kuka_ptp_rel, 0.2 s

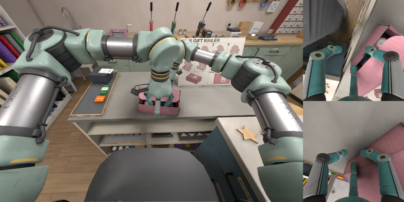R joints 96 22 -92 72 -99 91 22, 600 -54 914, 2 35 -94, -100 1 -2, 36, tips 0 -26 147, 22 15 146, -22 13 147. L joints 108 10 -89 105 -107 109 113, 398 -29 968, 1 0 -100, 61 79 0, 65, tips 0 40 147, 35 -21 147, -36 -19 147. Torso joints 261. Base. Head 0 45. Camera 108 -1 1299, 70 0 -71, 0 -100 0

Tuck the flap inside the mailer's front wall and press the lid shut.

R: GRIP(35.9)
R: SET_index({index_x -1.2, index_y -0.9, index_z 0.0})
L: PTP_REL {A1 2.93, A2 -0.09, A3 0.91, A4 -2.33, A5 1.79, A6 1.90, A7 -2.69}
L: GRIP(65.4)
